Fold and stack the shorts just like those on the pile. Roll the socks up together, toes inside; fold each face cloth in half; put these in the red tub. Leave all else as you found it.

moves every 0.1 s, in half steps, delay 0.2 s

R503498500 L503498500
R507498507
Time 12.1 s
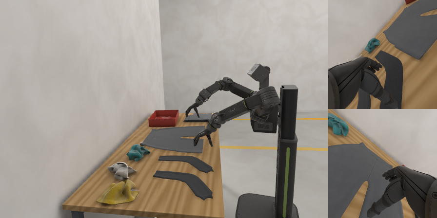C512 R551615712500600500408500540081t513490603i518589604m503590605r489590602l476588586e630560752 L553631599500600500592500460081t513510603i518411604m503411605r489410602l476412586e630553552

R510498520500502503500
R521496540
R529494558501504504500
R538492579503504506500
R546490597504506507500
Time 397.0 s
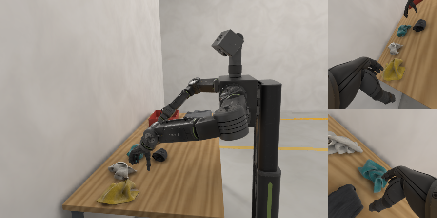C512 R476627638496600494402497522068t513501605i517581606m504582605r490580602l477580590e557549673 L468606489494600506567508427066t512500604i518422605m504421605r489421602l477420590e547546430

R469498567488500508500t499504500i500497500m500495500r500495500l500497501e501494501
R465498565490500509500t500504500i500494500m500495500r500495500l500497501
R459502562490502509500i500497500m500495500r500495500l500496501
R457506556488502508500t500504500m500495500r500496500l500495501
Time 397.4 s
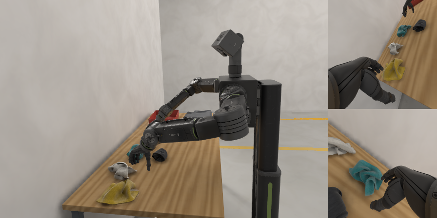C512 R471627648492599488403495522058t512505605i517576606m504575605r490574602l477576591e558548674 L468606489494600506567508427066t512500604i518422605m504421605r489421602l477420590e547546430

R458520549488500505500i500497500m500496500
R459532544490500504500t500503500m500496500r500498500
R462544538493500504500t500502500e455528468
R465550533493502504500t500502500i500497500l500499500e459540467
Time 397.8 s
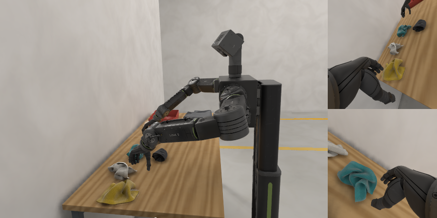C512 R464630656489598481403494522050t513508605i517572606m504570605r490570602l477571592e553548671 L468606489494600506567508427066t512500604i518422605m504421605r489421602l477420590e547546430

R469548526494502505500t500503500i500499500e471556472
R475544520496502504500t500499500i500501500l500501500e484566477
R481536515t500500499i500501500l500500499e494564481
R488528511497500503500t500505500i500498500m500498500e496552484
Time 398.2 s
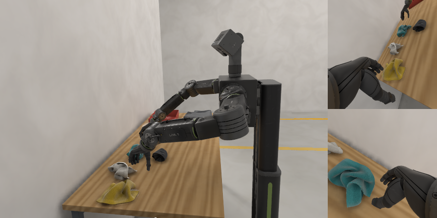C512 R458637660488597478403493523046t513511605i517570606m504569605r490569602l477571592e548555667 L468606489494600506567508427066t512500604i518422605m504421605r489421602l477420590e547546430

R495518507t500501500i500498500m500499500l500499500
R500508503499500501500t500499500m499500500
Rt500498500m500501500
hold
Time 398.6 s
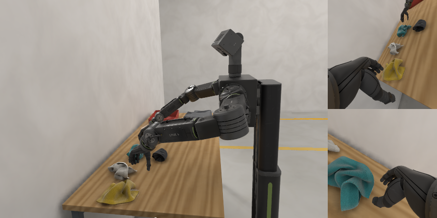C512 R456641662487596477403492523044t513512605i517569606m504568605r490569602l476571592e548561665 L468606489494600506567508427066t512500604i518422605m504421605r489421602l477420590e547546430

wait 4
R503498497
hold
hold
hold
R503500500
